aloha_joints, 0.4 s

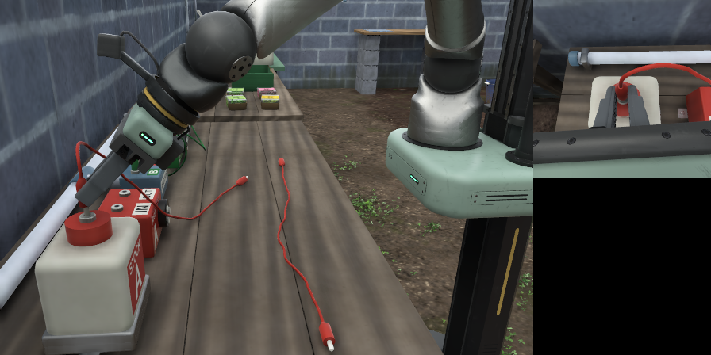R joints -60 49 -33 78 -9 21 48, 666 413 185, 70 6 -71, 8 -100 0, 13. Torso joints 520. Base. Camera 507 926 397, -9 -93 -37, -100 9 0
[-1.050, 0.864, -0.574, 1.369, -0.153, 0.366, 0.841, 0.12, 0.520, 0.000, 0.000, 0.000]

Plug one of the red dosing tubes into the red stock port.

[-1.032, 0.900, -0.552, 1.354, -0.143, 0.378, 0.839, 0.00, 0.520, 0.000, 0.000, 0.000]
